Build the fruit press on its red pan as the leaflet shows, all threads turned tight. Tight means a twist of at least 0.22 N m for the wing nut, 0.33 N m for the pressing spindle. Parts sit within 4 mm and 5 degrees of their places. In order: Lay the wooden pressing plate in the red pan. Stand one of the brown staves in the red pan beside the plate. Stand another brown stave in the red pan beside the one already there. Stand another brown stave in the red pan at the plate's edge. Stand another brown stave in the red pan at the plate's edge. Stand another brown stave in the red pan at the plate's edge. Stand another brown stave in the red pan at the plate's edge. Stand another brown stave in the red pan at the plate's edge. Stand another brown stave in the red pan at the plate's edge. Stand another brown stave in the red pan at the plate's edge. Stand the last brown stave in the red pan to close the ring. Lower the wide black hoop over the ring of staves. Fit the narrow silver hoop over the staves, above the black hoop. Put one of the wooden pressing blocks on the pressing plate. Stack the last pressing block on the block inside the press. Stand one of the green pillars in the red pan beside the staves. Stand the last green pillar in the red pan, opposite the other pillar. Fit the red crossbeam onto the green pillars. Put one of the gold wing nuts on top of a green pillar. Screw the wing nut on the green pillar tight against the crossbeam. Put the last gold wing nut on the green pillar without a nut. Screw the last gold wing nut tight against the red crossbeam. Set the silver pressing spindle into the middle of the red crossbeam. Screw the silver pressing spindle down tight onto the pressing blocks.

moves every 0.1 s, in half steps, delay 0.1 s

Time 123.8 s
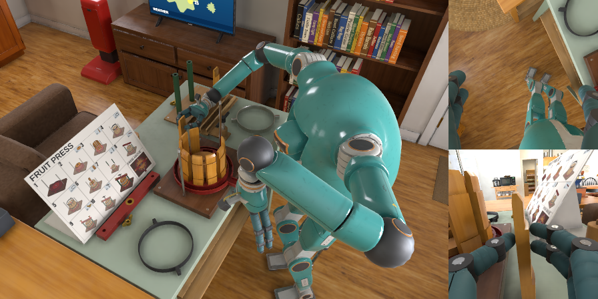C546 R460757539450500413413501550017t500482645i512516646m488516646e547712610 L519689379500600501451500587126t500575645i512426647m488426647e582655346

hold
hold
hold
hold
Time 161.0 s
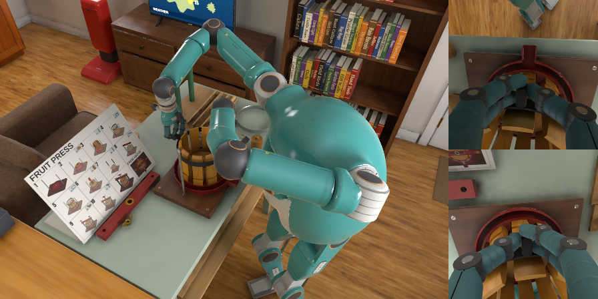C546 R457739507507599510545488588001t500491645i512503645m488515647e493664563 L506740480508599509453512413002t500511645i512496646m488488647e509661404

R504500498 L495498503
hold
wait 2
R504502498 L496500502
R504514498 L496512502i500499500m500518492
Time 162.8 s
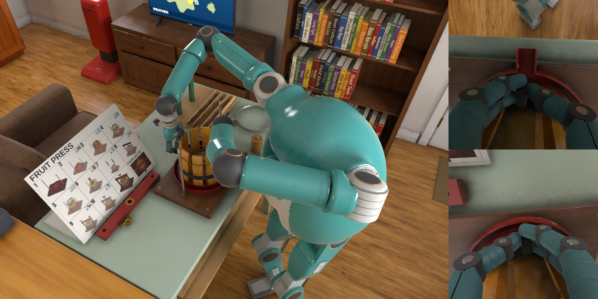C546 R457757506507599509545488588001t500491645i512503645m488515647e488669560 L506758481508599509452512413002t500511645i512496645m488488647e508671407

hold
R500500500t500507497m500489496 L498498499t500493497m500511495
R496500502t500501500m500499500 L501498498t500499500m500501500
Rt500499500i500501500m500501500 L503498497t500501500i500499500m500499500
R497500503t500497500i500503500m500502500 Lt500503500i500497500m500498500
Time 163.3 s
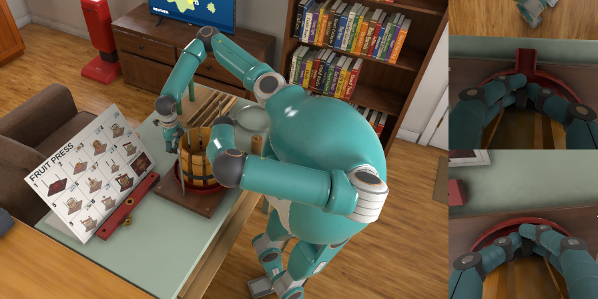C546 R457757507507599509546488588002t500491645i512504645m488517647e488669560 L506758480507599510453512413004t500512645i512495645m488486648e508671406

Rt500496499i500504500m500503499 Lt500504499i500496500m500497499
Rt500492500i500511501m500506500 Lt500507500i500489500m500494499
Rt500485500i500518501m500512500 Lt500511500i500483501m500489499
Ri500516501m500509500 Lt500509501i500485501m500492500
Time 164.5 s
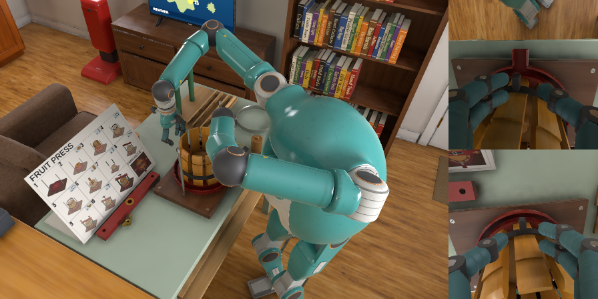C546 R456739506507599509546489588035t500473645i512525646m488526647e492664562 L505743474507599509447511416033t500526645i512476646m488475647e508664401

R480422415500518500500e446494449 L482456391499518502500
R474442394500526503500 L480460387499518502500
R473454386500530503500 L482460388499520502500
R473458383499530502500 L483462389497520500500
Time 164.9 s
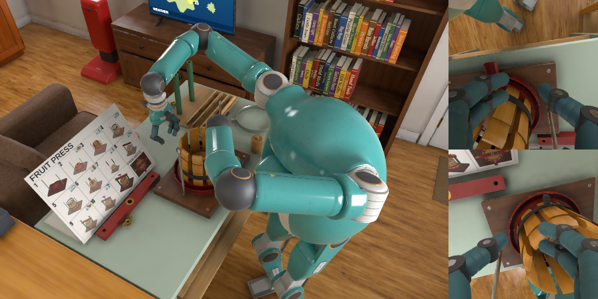C546 R451723487507599508560490580035t500473645i512526646m488526647e482662552 L502733451506599508435510424033t500526645i512476646m488475647e511656378

R477458381499530502500 L482462388497518500500
R485460381499530502500e452488399 L478460390499518502500
R494462380499528504500e463482398 L475460390497520503500
R504460380499528504500e471482397 L469460391497520503500
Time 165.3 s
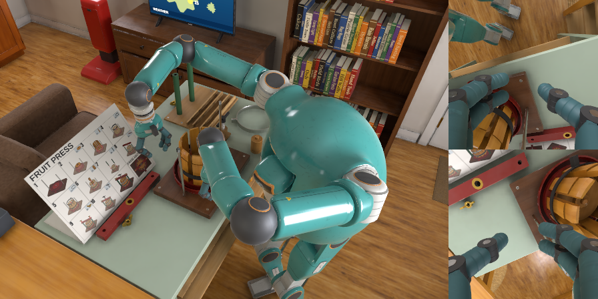C546 R447714460507600506576491564035t500473645i512526646m488526647e469662531 L498725426506600507425509435033t500526645i512476646m488475647e519654356

R513462383497530503500e478482398 L463462395497518500500
R517462384499530502500e487480398 L456462397497518500500
R520462383499530502500e496478392 L450460398499520502500
R523460383497530503500 L447460398499520502500
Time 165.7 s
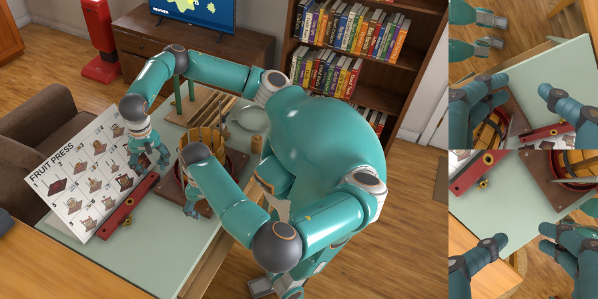C546 R450705434506600504589493546035t500473645i512526646m488526647e464658508 L489716403506600505416508446033t500526645i512476646m488475647e529653342

R521472395497524500500 L447462398497520503500
R516492419497516500500 L449462399497520503500
R509500452499508502500 L447462401499518502500
R503500481 L448464404497518500500
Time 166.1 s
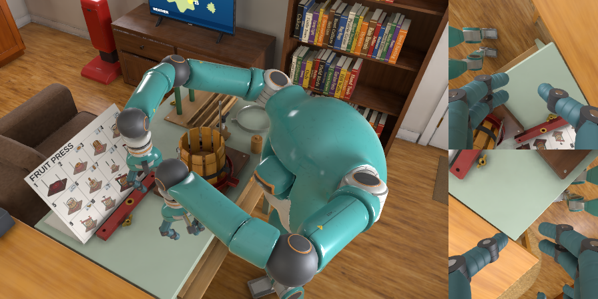C546 R454701415506600502595494532035t500473645i512526646m488526647e466654487 L479709383506600504410507457033t500526645i512476646m488475647e535653336

L454474415496518502500
L466490435497514503500
L479502459499508502500
L491504482
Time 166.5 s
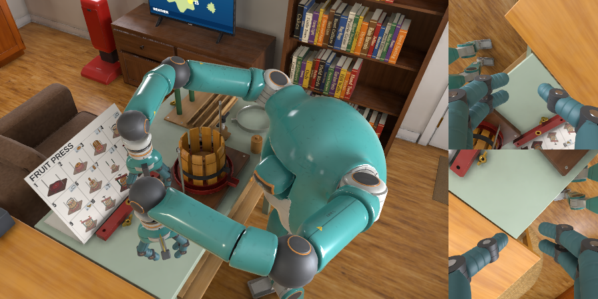C546 R455701413505600502595495531035t500473645i512526646m488526647e466654484 L469703363505600502405506469033t500526645i512476646m488475647e535654335

hold
hold
hold
R500500500500502500500
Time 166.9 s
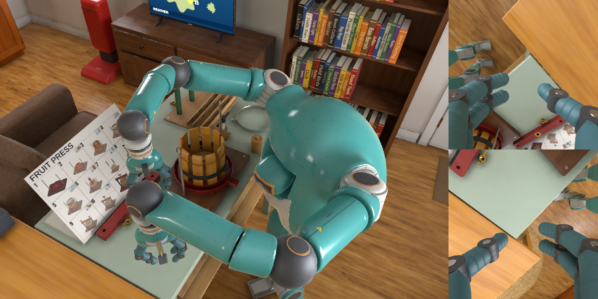C546 R455701413505600502595495531035t500473645i512526646m488526647e466654485 L469704362505600502405506470033t500526645i512476646m488475647e535654335

hold
R500500500500500500500 B500500495
B499499485
B499498474
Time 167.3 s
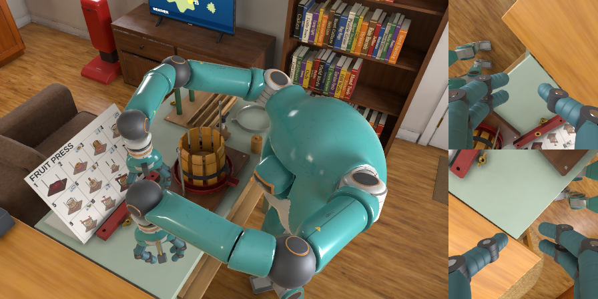C546 R454701414505600502596495529035t500473645i512526646m488526647e466654485 L468704363505600502405505471033t500526645i512476646m488475647e534654335

B499498464
B499498455
B498498446
B498497439
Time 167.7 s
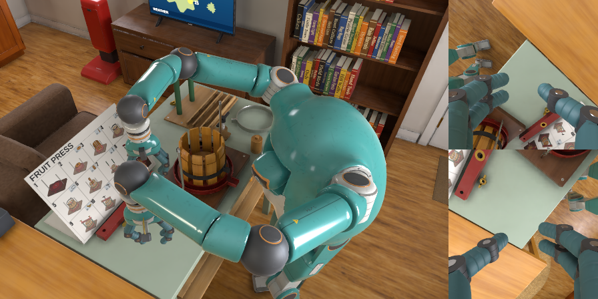C546 R451701429505600501598495518035t500473645i512526646m488526647e471654497 L458704377505600501402505482033t500526645i512476646m488475647e523654341

B498497433
B498497429
B498496424
B498496421
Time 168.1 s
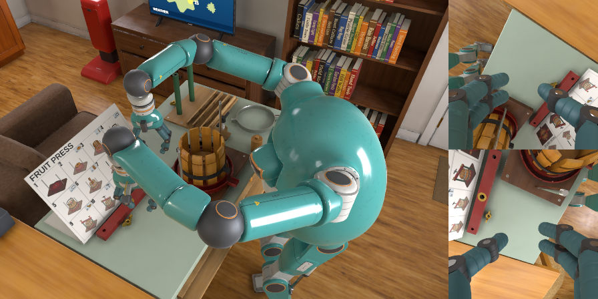C546 R450701456505600500600495497035t500473645i512526646m488526647e483654518 L446704404506600500400506503033t500526645i512476646m488475647e503654355

B497496421
B497496423
B498497424
B498497427
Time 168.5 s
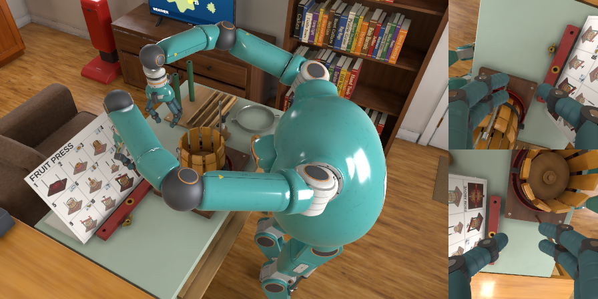C546 R456701488505600499596495473035t500473645i512526646m488526647e502654539 L440704438505600499404506526033t500526645i512476646m488475647e482654376

B498497432
B498497439
B498497446
B499498454
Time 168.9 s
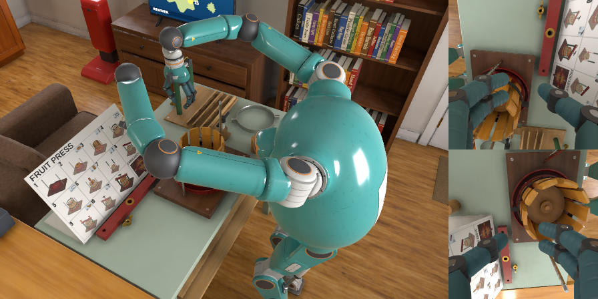C546 R466701512505600498589495455035t500473645i512526646m488526647e522654554 L440704466505600497411506545033t500526645i512476646m488475647e469654398

B499498464
B499499474
B500499484
B500500493
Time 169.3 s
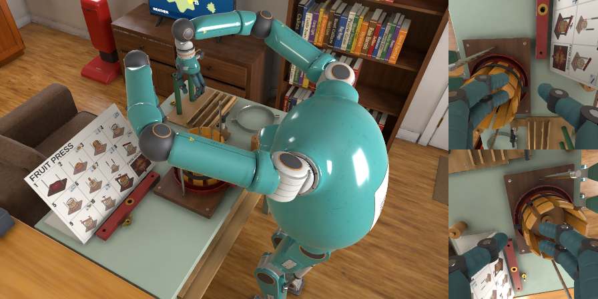C546 R473701523505600497584495446035t500473645i512526646m488526647e535654560 L443704480505600497416506554033t500526645i512476646m488475647e464654411

B500500493
B500499485
B501498473
B501498463
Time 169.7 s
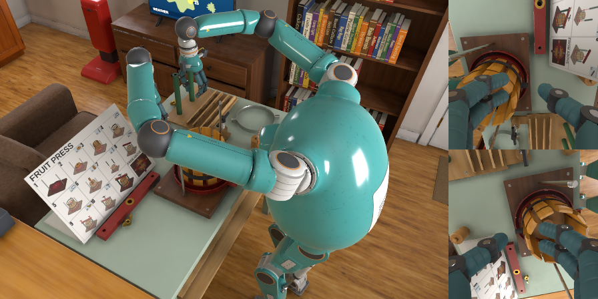C546 R475701527505600497582495443035t500473645i512526646m488526647e538654561 L444704485505600497418505557033t500526645i512476646m488475647e463654415

B501498453
B501497444
B501496437
B501496431
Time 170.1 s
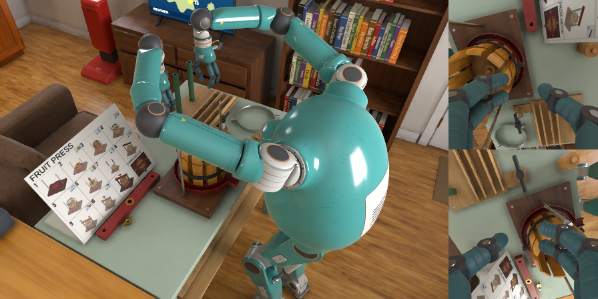C546 R487701543504600497572495431035t500473645i512526646m488526647e553654567 L450704506504600496428506569033t500526645i512476646m488475647e459654432

B501496428
B501496424
B501496422
B501496422
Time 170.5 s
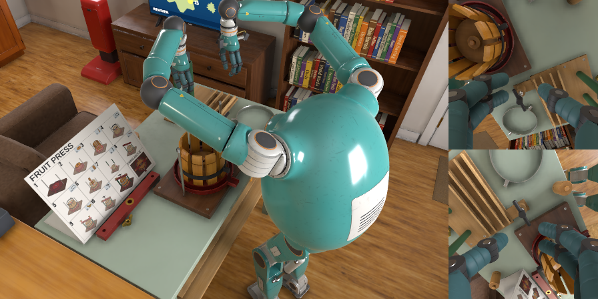C546 R510701562503600496555495416035t500473645i512526646m488526647e579654571 L465704535503600495445506583033t500526645i512476646m488475647e457654460

B501495423
B501496425
B501496430
B501496436
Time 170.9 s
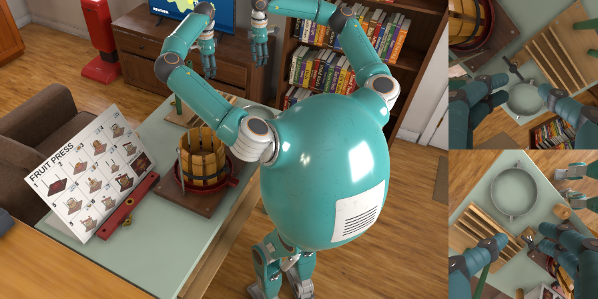C546 R537701577502600495534495406035t500473645i512526646m488526647e607654569 L488704561502600495466506594033t500526645i512476646m488475647e462654490

B501497442
B501498450
B501498459
B501498468
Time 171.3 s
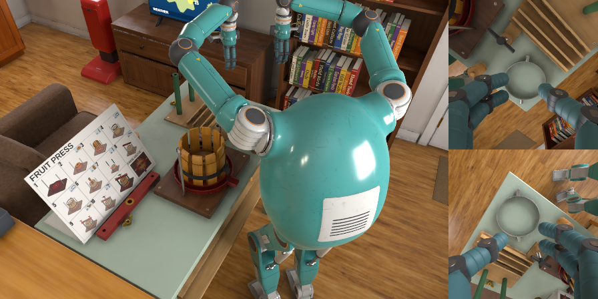C546 R558701583501600495518495402035t500473645i512526646m488526647e627654563 L507704575501600495482506598033t500526645i512476646m488475647e470654511

B501499479
B500499490
hold
hold
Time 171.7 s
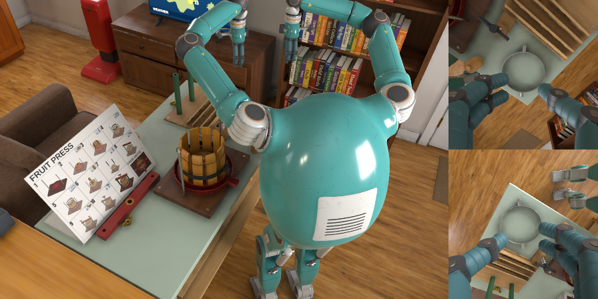C546 R566701584501600495512495401035t500473645i512526646m488526647e634654560 L513704579501600495487506599033t500526645i512476646m488475647e475654519

hold
hold
R500532500t500501500i500499500m500499500 L500530500
R501566498t500503499i500498499m500497499 L501562498
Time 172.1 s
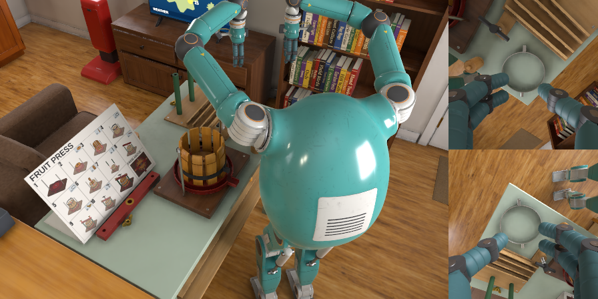C546 R565701584501600495513495401035t500473645i512526646m488526647e634654560 L513704579501600495487505599033t500526645i512476646m488475647e475654519

R500598500t500501500i500499500m500499500 L498594499
R500612500 L498608499
R499624497 L499620497
R499624497 L502620497
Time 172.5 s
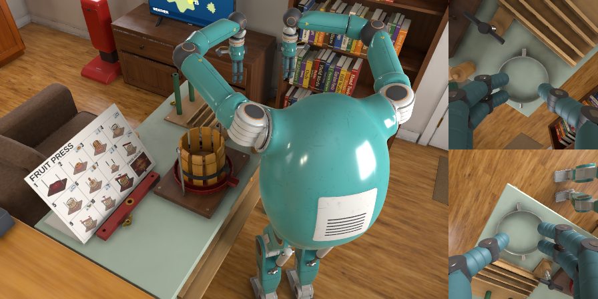C546 R565723584501600495513494401032t500475645i512525646m488525647e636664562 L513726579501600494487506599033t500526645i512476646m488475647e472663520

R500624500 L502620497
R500624500500502500500 L501620498
R501626498 L501622498
R501622498 L499616497e508554507
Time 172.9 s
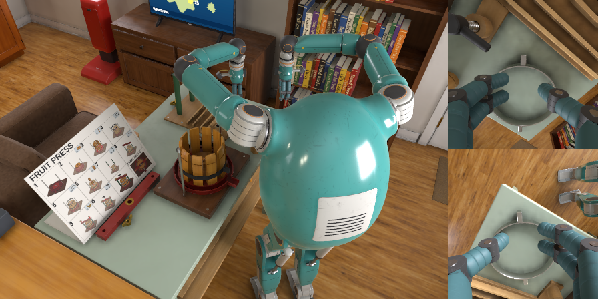C546 R565751583501600494512494401033t500475645i512525646m488525647e636678564 L513752578501600494487506599033t500526645i512476646m488475647e471676522

R500598500 L499592497
R500570500 L501568498
R501538498 L501536498
L500512500
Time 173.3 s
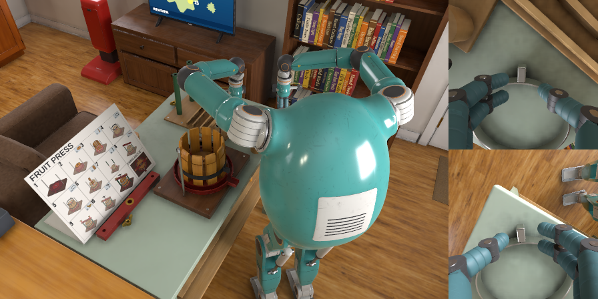C546 R565770583501600494512494401033t500475645i512525646m488525647e634690563 L513771577501600494487506599033t500526645i512476646m488475647e473686523

hold
hold
R498512503500498500500 L496508495
R496526507500494500500 L490516490500498500500
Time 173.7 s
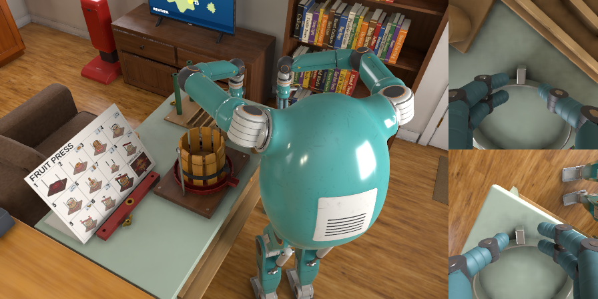C546 R565771583501600495512494401033t500475645i512525646m488525647e634691563 L513771577501600495487505599033t500526645i512476646m488475647e473687523

R497534505 L487522490500496500500
R499534502 L488522493500494500500
R500522500 L491526492
L492530493
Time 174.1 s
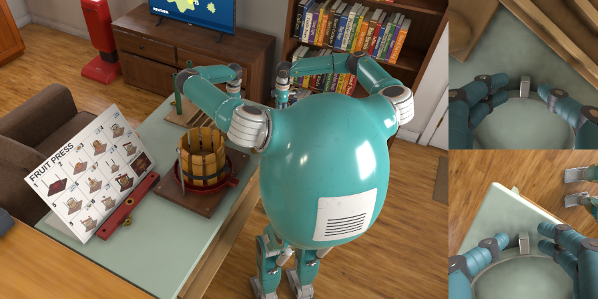C546 R565778584501600494515494401033t500475645i512525646m488525647e632695563 L511776575501600495484505599033t500526645i512476646m488475647e472689522

L497518498
R500500500 L499506502
R500500500
hold
Rt500504500i500496500m500495500 Lt500496500i500504500m500504500
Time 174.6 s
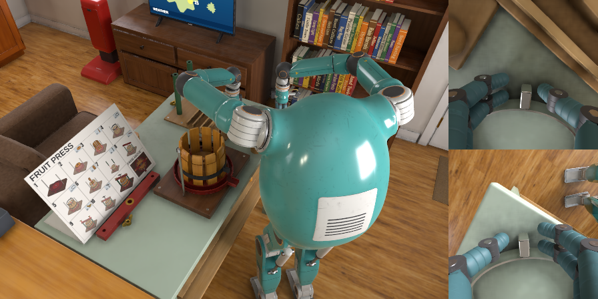C546 R565778584501600495515494401033t500475645i512525646m488525647e631695563 L510779575501600495484505599033t500525645i512476646m488475647e471691521

Ri500495500 Li500505500m500505500
Rt500505500m500495500 Lt500495500m500505500
Rt500504500i500495500m500494500 Lt500495500i500505500m500505500
Rt500504500i500495500m500495500 Lt500495500i500505500m500505500
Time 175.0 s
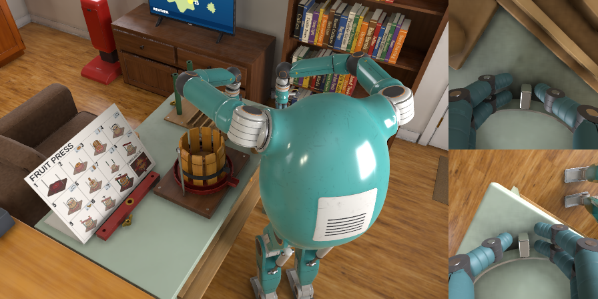C546 R565778584501600494515494401023t500479645i512520646m488520647e631695563 L510779575501600495484505599024t500521645i512480646m488480647e471691521

Rt500504500i500495500m500494500 Lt500495500i500505500m500505500
Rt500504500i500495500m500494500 Lt500495500i500505500m500505500
Rt500504500i500495500m500494500 Lt500501500i500505500m500505500
Rt500504500i500495500m500494500 Lt500502500i500505500m500505500
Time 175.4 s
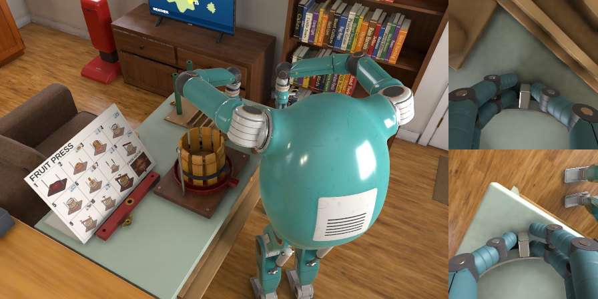C546 R565778584501600494515494401012t500484645i512514647m488513647e631695563 L510779575501600495484505599014t500516646i512486647m488486647e471691521

Rt500504500i500495500m500499499 Lt500502500i500505500m500505500
Rt500499500i500495500m500500499 L500500500i500505500m500505500
Rt500499500i500495500 Li500505500m500501500
Ri500495500 Li500505500
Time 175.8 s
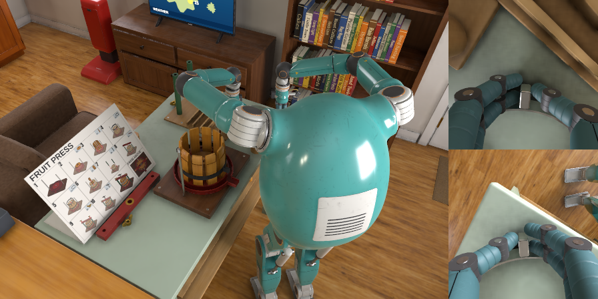C546 R565778584501600495515494401008t500485646i512508647m488513647e631695563 L510779574501600494484506599010t500518645i512492647m488490647e471691521

Rt500505499i500499499m500496499 Lt500497499i500501499m500504498
Rt500508497i500497498m500493498 Lt500493498i500503498m500507498
Rt500511496i500496497m500491497 Lt500490496i500504497m500509496
Rt500509496 Lt500491497
Ri500497499m500490496 Li500503499m500510496
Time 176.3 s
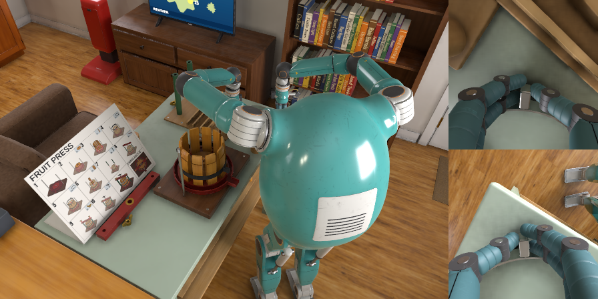C546 R565778584501600495515494401003t500488645i512504645m488513647e631695563 L510779575501600495484506599005t500516645i512496645m488491647e471691521

hold
Rt500508497
hold
R500494500t500510496i500498499m500488495 L502494501t500491496i500502499m500512495
R498470503t500512495i500497499m500486495 L507470504t500489495i500503498m500513494
R496440507i500497498m500486494 L511440509t500488495i500503498m500514494
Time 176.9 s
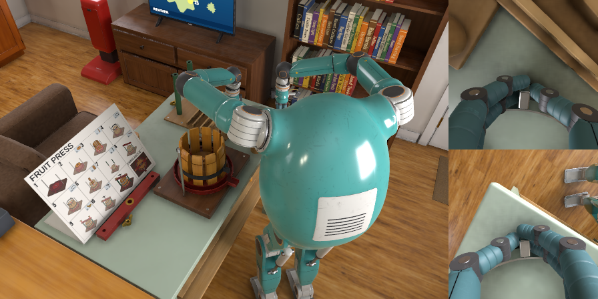C546 R565778584501600494515494401001t500488645i512501644m488513647e631695563 L510779575501600494485506599003t500515645i512499644m488490647e471691521

R492414502t500512495m500485494 L507414504t500489496
R485400494i500498499m500484493 L499400495
R477394484 L491396488i500501500m500515494
R472396480 L487396483
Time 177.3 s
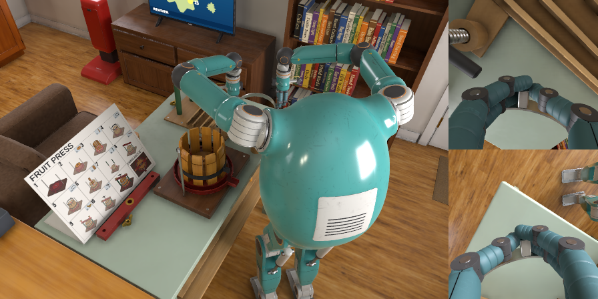C546 R564759584502600495515495401000t500489645i512499642m488513647e633686564 L510760575500600495484505599001t500514644i512502642m488490647e469682520

R472394477 L484394479
R473396475499500502500 L484394479e479440472
R472394477e483438493 L484394479
R472396477 L484396479
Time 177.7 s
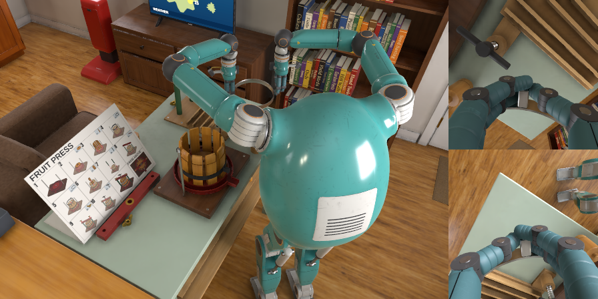C546 R559737580501600495515495401000t500489645i512498642m488513647e631674564 L505738571500600495484505599001t500514645i512502642m488490647e463670514

R472394477 L484394479i500501500m500516493
R473396475 L482398478
R472394477499500502500 L482394478
R472400477 L484400479500502500500
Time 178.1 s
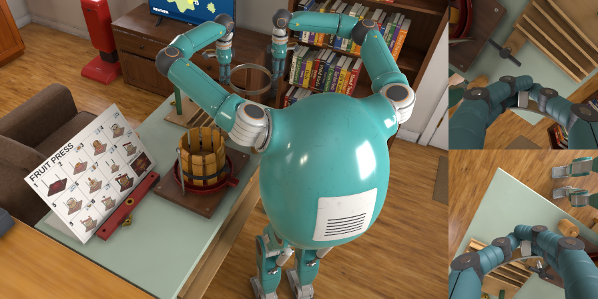C546 R554714575501600495515495401000t500489645i512498642m488513647e627662561 L500716566501600495484505599000t500514645i512503642m488490647e460660507

R473418478 L486418480
R479442481 L488442484
R485470489 L496468491
hold
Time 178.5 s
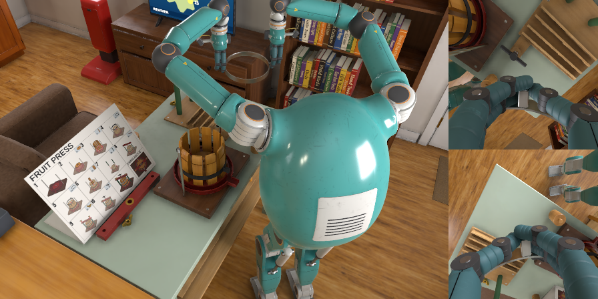C546 R550699571501600495515495401000t500489645i512498642m488513647e622653558 L496701562500600495485505599000t500514645i512503642m488490647e459653502

hold
R495496497
B499500501
B494499511
